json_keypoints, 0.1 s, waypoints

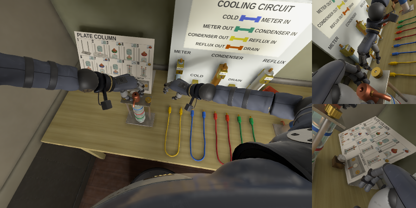R 509 -204 122, 28 20 -94, 75 56 34, 35, tips 15 22 125, 24 72 125, 7 72 125, -10 40 66, -21 39 59. L 472 -23 233, 5 -18 -98, -24 95 -19, 28, tips 15 -25 124, 24 -68 125, 7 -68 125, -10 -43 56, -22 -42 51. Base. Head -15 60. Camera 115 -18 753, 49 -13 -86, -27 -96 0
{"right": {"points": [475.9, -228.3, 235.3, 488.1, -219.4, 113.0, 529.7, -188.4, 131.9], "thumb": [15.1, 21.5, 124.7], "index": [24.1, 71.8, 125.4], "middle": [6.7, 71.8, 124.9], "ring": [-10.2, 40.4, 65.5], "little": [-21.5, 39.5, 59.2]}, "left": {"points": [466.1, -1.2, 350.9, 466.2, 0.0, 228.5, 477.9, -46.0, 237.6], "thumb": [15.2, -25.0, 124.4], "index": [23.9, -68.3, 124.8], "middle": [6.5, -68.1, 125.2], "ring": [-10.0, -43.0, 55.6], "little": [-22.0, -41.8, 51.1]}, "base": [0.0, 0.0, 0.000], "head": [-0.268, 1.040]}

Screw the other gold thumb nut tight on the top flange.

{"right": {"points": [476.0, -226.9, 234.6, 487.9, -218.4, 112.3, 530.1, -187.2, 131.3], "thumb": [14.5, 21.4, 123.8], "index": [24.1, 71.9, 125.0], "middle": [5.8, 70.9, 124.9], "ring": [-10.3, 40.5, 64.9], "little": [-21.7, 39.6, 58.4]}, "left": {"points": [466.5, -0.4, 354.8, 464.6, 5.8, 231.2, 479.5, -51.7, 243.0], "thumb": [15.2, -17.6, 124.3], "index": [23.9, -75.2, 125.1], "middle": [6.5, -76.1, 125.1], "ring": [-10.0, -42.0, 57.6], "little": [-21.4, -41.4, 51.1]}, "head": [-0.270, 1.038]}
